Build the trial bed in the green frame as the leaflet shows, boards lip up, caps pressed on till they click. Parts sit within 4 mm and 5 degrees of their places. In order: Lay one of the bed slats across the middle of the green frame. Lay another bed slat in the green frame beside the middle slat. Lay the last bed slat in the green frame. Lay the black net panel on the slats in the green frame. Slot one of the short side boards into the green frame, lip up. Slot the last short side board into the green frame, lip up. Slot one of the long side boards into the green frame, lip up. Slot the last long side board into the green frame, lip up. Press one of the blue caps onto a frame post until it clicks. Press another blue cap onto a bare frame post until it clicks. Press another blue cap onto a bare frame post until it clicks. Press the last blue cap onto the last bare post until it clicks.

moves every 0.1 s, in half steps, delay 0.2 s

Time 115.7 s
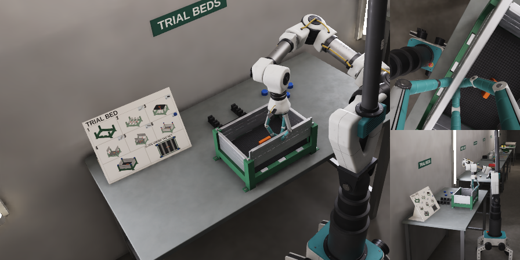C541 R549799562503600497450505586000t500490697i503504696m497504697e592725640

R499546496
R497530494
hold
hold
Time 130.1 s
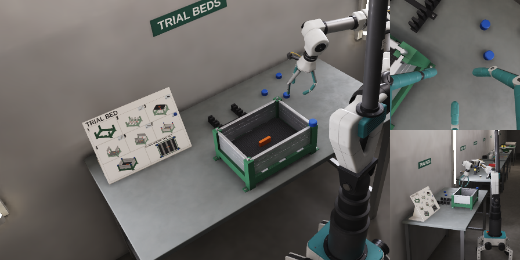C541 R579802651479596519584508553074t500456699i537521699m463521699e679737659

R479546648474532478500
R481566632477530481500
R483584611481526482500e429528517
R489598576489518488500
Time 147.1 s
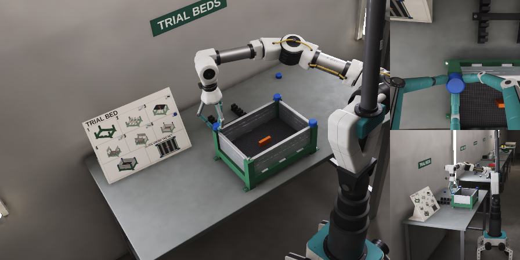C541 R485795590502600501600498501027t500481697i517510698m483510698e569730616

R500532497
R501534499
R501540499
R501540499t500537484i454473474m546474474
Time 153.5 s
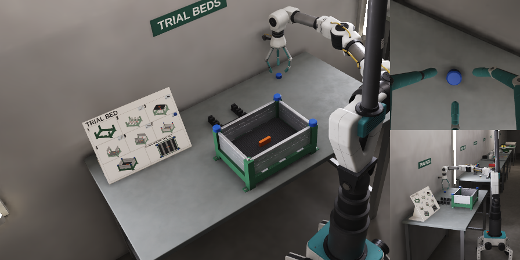C541 R572827731500600500592500539074t500457699i537522700m463522700e634750664

hold
hold
R503518492t500506500i495497500m505497500
R505540490499500499500t500511500i490494500m510494500
R506558492t500512500i489494500m510494500
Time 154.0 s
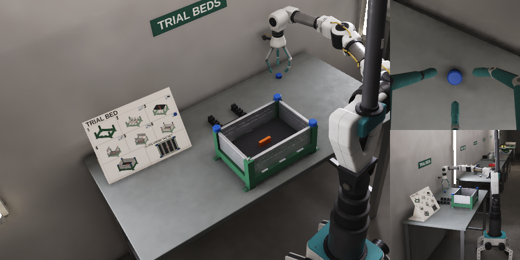C541 R572827730500600500592500539071t500458699i536521700m464521700e634750664

R503560494t500512500i489494500m510494500
R500542494t500501500i498499500m502499500
R500524494t500511497i486491496m515491496
Rt500502500i498498500m502498500
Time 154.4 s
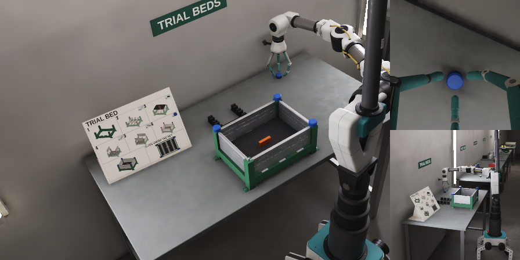C541 R573836730501600500592500539043t500472699i524514700m475515700e634754664

Rt500503501i497498501m503498501
Rt500504500i493496499m507496499
Rt500522493i472484489m528484489
Rt500534486i458476478m542476478
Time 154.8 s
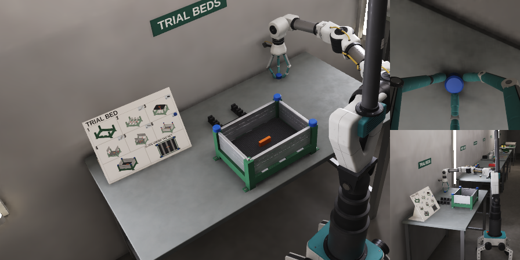C541 R573838730501600500592500539032t500476699i519510699m481511699e634755664

Ri461478480m540477480
Rt500535485i456474474m545473474
R502490496t500535486i454472473m547471473
R500466494m547471472
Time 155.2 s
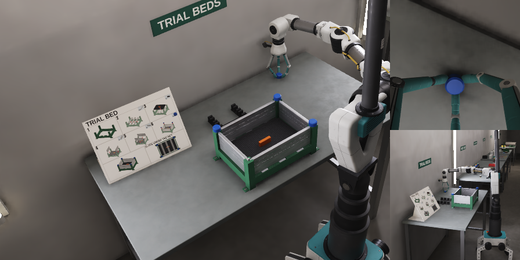C541 R573838730500600500592500539026t500480697i516510698m483511698e634755664

R499434493
R498396486
R495370477
R492358461
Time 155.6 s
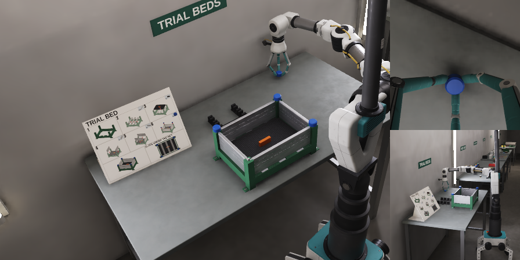C541 R573831729500600500592500539026t500480697i516510698m484511698e635752664

R486356444
R479364424e523428492
R475376406e527432491
R469394387e530444491
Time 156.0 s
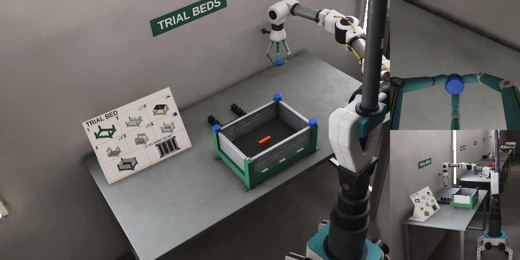C541 R570810723500600500592500539026t500480697i516510698m484511698e639741664

R465412374e526456492
R461430364
R460444357i453473472m547470472
R459460353
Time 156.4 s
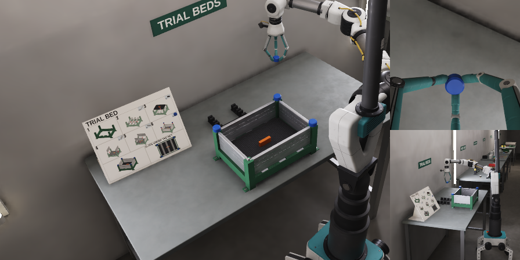C541 R565795706500600500592500539026t500480697i516510698m484511698e643732662

R457470348
R457480348
R456484347e486484494
R456488347e479482492
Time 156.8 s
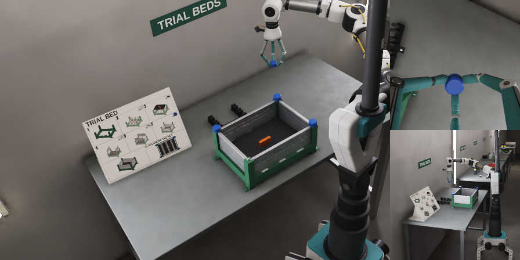C541 R558790683500600500592499539026t500480697i515510698m483510698e644729662

R456490347
R456490347
R456488347
R458490346
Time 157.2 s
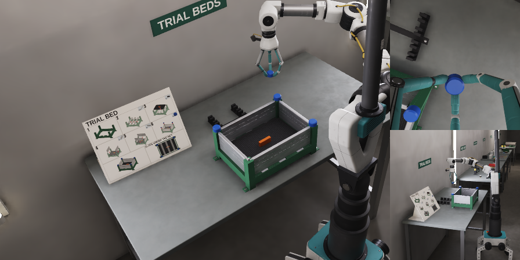C541 R551789661500600500592500539026t500480697i515510698m483510698e639725660

R458490346
R456490347e436476478
R456490347e430472472
R456490347t500534486i454472472m548471471
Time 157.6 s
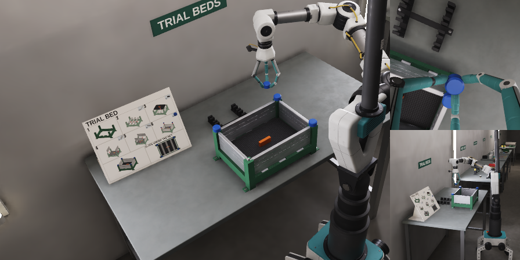C541 R544787638501600500592499539026t500480697i515510698m483510698e630722657

R456492347
R456490347
R456490347
R456490347
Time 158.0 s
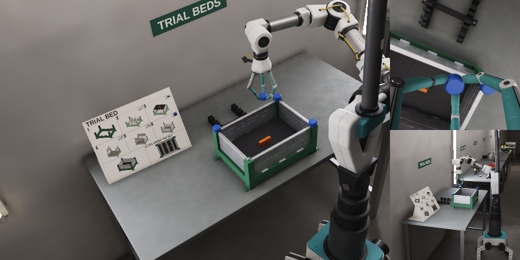C541 R537786615501600500592499539026t500480697i516510698m483510698e617717652

R458490346
R456492347e411474430
R456492347
R456494347
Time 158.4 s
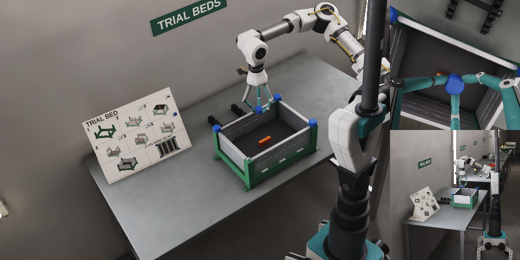C541 R530785592501600500592499539026t500480697i516510698m483510698e603714642

R456496347
R456500347
R456504347
R457512348
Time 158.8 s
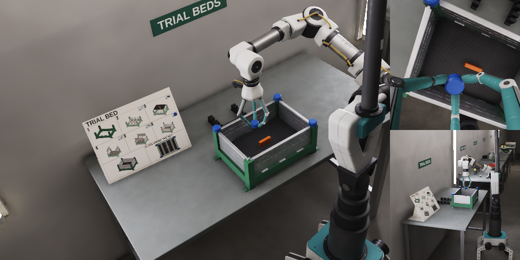C541 R523784569501600500592499539026t500480697i516510698m483510698e588710629

R459522353t500534487
R465538374
R474548401
R484542439
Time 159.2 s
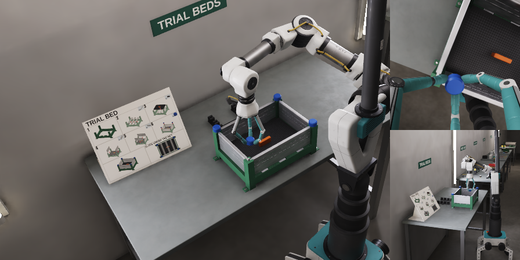C541 R516787547501600500592499539026t500480697i516510698m483510698e576711613

hold
hold
hold
hold
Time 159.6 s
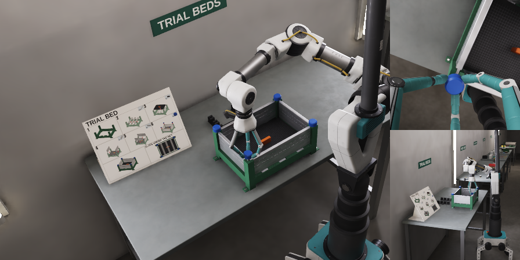C541 R514792540501600500592499539026t500480697i516510698m483510698e572714608

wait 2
R503500500
R501500501
Rt500533488i454472472
hold
Rm549472470
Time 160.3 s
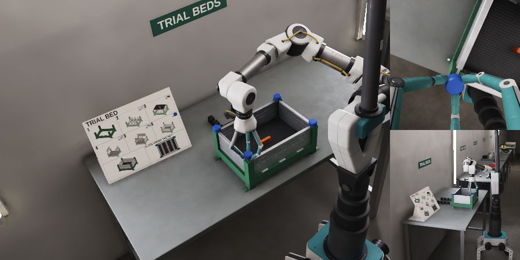C541 R514793540501600500592500539026t500480697i516510698m483510698e572714608

hold
hold
R503504500t500535487i452474472m546472472
R503510503499500499500
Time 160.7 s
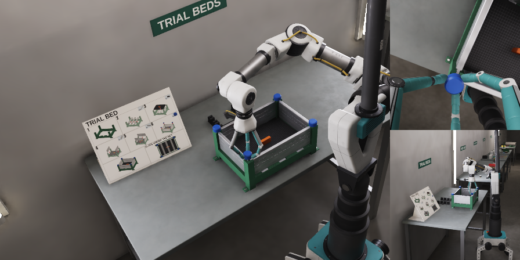C541 R514793540501600500592500539026t500479698i517508698m485510698e572714608

R503514503
R503516503
R503518500
R501522499i452475472m546471472
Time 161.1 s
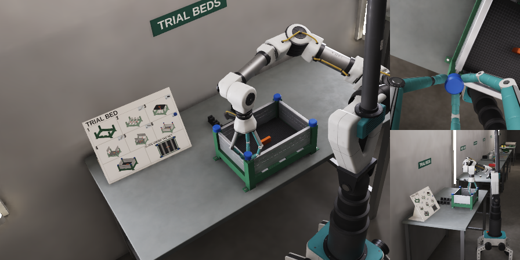C541 R514795541501600499592499539026t500479698i516509698m484510698e571715609

R501526499
R501532499
R501534499
R501536499
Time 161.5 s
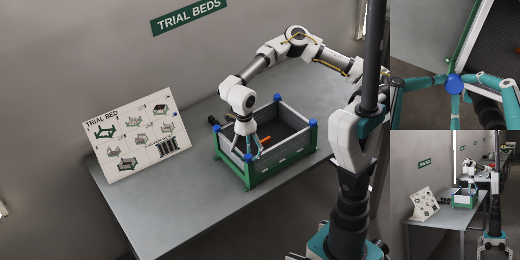C541 R515798541501600499592499539026t500479698i516509698m484510698e571717609

R500534500500500500500t500537484i455474474m546473474
R499532499
R499520499
R499508499
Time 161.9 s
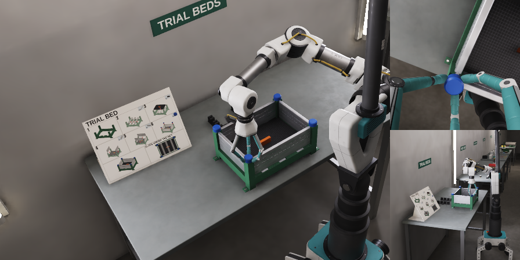C541 R515799541500600498592501539026t500479697i516509697m484509697e571717610

R499500499
R500494497
R501494499
hold
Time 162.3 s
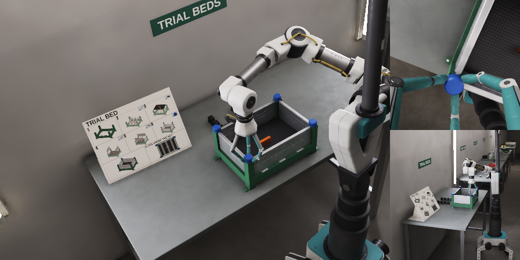C541 R515798541501600498592500539026t500480697i515509697m483510698e571717610

hold
R500494497t500528490i465479483m536479483
R500492497t500510497i487493496m513492496
Rt500499500i501500500m499500500
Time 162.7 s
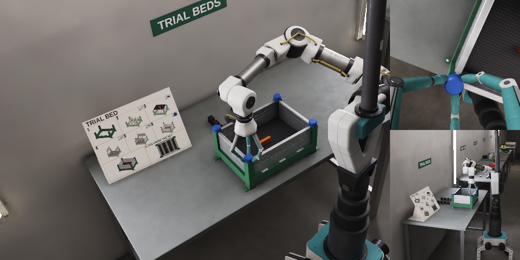C541 R515798541501600499592499539026t500479697i516509698m483510698e571717610

Rt500499500i501500500m499500500
Rt500499500i501500500m499500500
R501492499t500498499i501500499m499500499
R501470499t500494500i506503499m494503499e507482496
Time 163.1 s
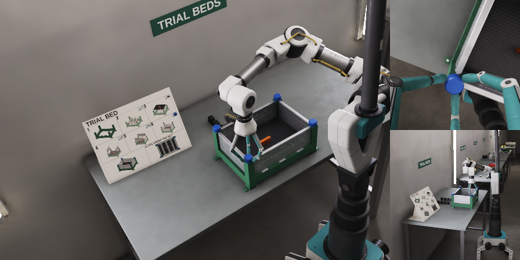C541 R514798541501600499592500539032t500477697i518511699m481512699e571717610

R503444500t500486501i514508500m487507500
R510416510500500508500t500482502i517510501m483509501
R518402522499500517500t500480502i517510501m483509501
R527404538499500531500t500481501i516509501m485509501
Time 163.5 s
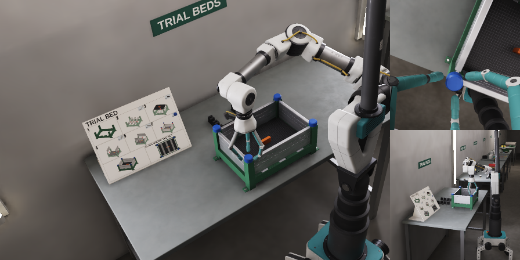C541 R515791541500600499592500539060t500463698i531518699m469518699e573713609

R534416551497500541500t500482500i515509500m485509500
R540430558497500547500t500489500i511507500m489507500
R542440562495500548500t500496500
R539452557497500544500
